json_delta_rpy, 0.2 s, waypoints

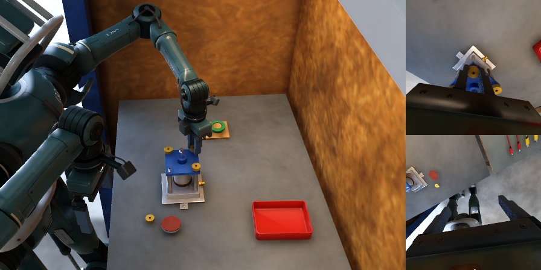R 300 -186 366, 0 0 -100, 0 -100 0, 110. L 417 263 138, -1 0 -100, 70 -71 0, 23. Base. Camera 610 -768 1105, -12 74 -66, 98 17 2

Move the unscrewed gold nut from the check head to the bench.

{"right": {"position": {"x": -0.6, "y": -0.8, "z": -0.7}, "rotation": {"roll": 0.1, "pitch": 0.0, "yaw": 0.0}}, "left": {"position": {"x": 1.1, "y": -1.3, "z": 4.9}, "rotation": {"roll": 0.2, "pitch": -0.1, "yaw": 28.8}, "grip": 0.00}, "base": {"forward": 0.1, "left": -0.1, "turn_left": 0.0}}
